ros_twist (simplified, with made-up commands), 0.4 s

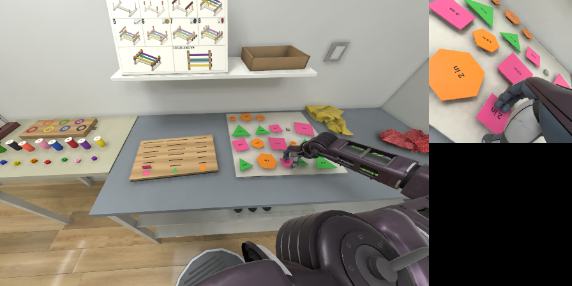R 291 -506 37, -15 7 -99, 88 -44 -17, 39, tips 13 13 104, 20 63 105, 5 65 105, -8 34 55, -18 33 50. Base. Head -28 47. Camera 119 -40 562, 60 -32 -73, -47 -88 0

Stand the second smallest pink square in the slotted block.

twist: {linear: {x: 0.015, y: -0.008, z: 0.012}, angular: {x: 0.00, y: 0.00, z: 0.00}}
gripper: {position: 0.042}
thumb: {thumb_x: 0.000, thumb_y: 0.000, thumb_z: 0.000}
index: {index_x: -0.001, index_y: 0.008, index_z: -0.002}
middle: {middle_x: 0.000, middle_y: 0.000, middle_z: 0.000}
ring: {ring_x: 0.000, ring_y: 0.000, ring_z: 0.000}
little: {little_x: 0.000, little_y: 0.000, little_z: 0.000}
cmd_vel: {linear: {x: 0.000, y: 0.000}, angular: {z: 0.000}}
head: {pan: 0.00, tilt: 0.00}
